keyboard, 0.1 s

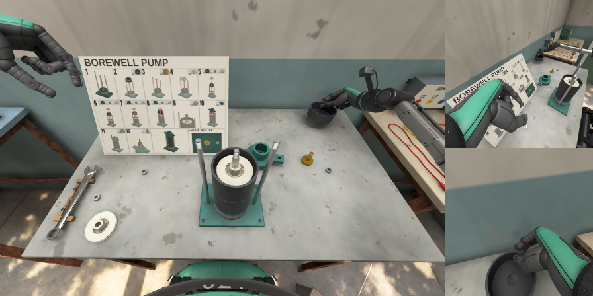R 393 413 551, -57 76 32, 49 0 87, 0, tips 15 42 123, 24 53 125, 6 54 125, -10 40 60, -21 39 55. L -287 165 281, 45 84 -32, -58 -1 -82, 16, tips 15 -25 124, 15 -70 126, 6 -43 73, -10 -40 66, -21 -39 59. Base. Head 0 45. Camera 475, 0 78 63, 100 0 0

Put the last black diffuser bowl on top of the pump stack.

R> a11 r18 s12 q1
